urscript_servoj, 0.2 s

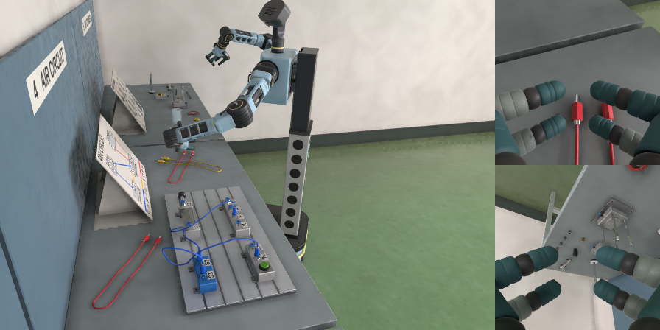R joints 112 70 -94 120 75 -95 -12, 488 -327 1115, 43 -25 -87, 52 86 0, 29, tips 19 -23 109, 19 23 109, -19 23 109, -19 -23 109. L joints 9 71 -27 74 -42 79 162, 414 364 876, 12 -86 -50, -99 -15 1, 19, tips 19 18 109, 19 -18 109, -19 -18 109, -19 18 109. Torso joints 714. Base. Camera -219 1862 1586, 19 -87 -45, -97 -23 4
servoj([1.9503, 1.2264, -1.6429, 2.0926, 1.3099, -1.6553, -0.2123]) # right
rq_move(188) # right
set_thumb([0.019, -0.023, 0.109]) # right
set_index([0.019, 0.023, 0.109]) # right
set_middle([-0.019, 0.023, 0.109]) # right
set_ring([-0.019, -0.023, 0.109]) # right
servoj([0.1565, 1.2359, -0.4774, 1.2899, -0.7369, 1.3708, 2.8246]) # left
rq_move(211) # left
set_thumb([0.019, 0.018, 0.109]) # left
set_index([0.019, -0.018, 0.109]) # left
set_middle([-0.019, -0.018, 0.109]) # left
set_ring([-0.019, 0.018, 0.109]) # left
set_torso([0.714])
set_base([0.000, 0.000, 0.0000])

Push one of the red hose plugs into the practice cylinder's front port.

rq_move(189) # right
servoj([0.1574, 1.2235, -0.4851, 1.2973, -0.7484, 1.3538, 2.8243]) # left
set_thumb([0.019, 0.017, 0.109]) # left
set_index([0.019, -0.017, 0.109]) # left
set_middle([-0.019, -0.017, 0.109]) # left
set_ring([-0.019, 0.017, 0.109]) # left
set_base([0.000, 0.000, -0.0002])
